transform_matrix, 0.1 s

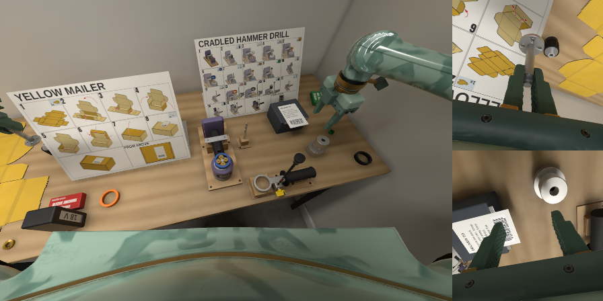R 481 -324 148, 0 1 -100, -98 -22 0, 60. L 374 523 241, 37 19 -91, -46 89 0, 11. Base. Camera 115 -1 557, 51 -1 -86, -1 -100 0
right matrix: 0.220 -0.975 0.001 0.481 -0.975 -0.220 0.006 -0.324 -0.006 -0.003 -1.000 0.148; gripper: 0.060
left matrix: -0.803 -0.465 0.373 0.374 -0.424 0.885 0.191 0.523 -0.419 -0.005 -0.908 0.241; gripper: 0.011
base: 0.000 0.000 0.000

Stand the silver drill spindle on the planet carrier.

right matrix: 0.219 -0.976 0.007 0.499 -0.976 -0.219 0.002 -0.367 0.000 -0.007 -1.000 0.124
left matrix: -0.810 -0.449 0.376 0.384 -0.412 0.893 0.180 0.469 -0.417 -0.009 -0.909 0.237; gripper: 0.000
